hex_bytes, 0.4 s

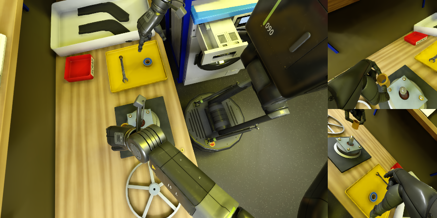R -82 522 465, 0 100 0, -88 0 -47, 72, tips 15 -12 123, 15 105 124, 6 43 75, -10 40 66, -22 39 60. L -169 536 100, -3 96 29, 100 2 5, 17, tips 17 -25 107, 17 -68 108, 6 -45 63, -10 -43 56, -22 -42 51. Base. Camera 710, -5 95 31, 100 6 0

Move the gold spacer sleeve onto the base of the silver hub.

80080080080080080041580080080080080080080080080080080080080080080055464D80B800800800FB08097F37F4800800800800800800800800800800800800800800800
